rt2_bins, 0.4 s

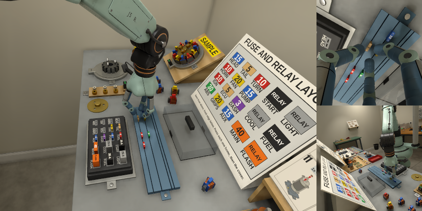R 444 303 53, -8 1 -100, 99 -9 -8, 19, tips 0 -17 147, 15 9 147, -15 9 147. Base. Camera 311 -172 520, 29 69 -66, 95 -31 9

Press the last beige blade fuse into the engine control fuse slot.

0 129 127 115 128 128 128 222 128 128 128 128 128 128 128 128 128 128 128 128
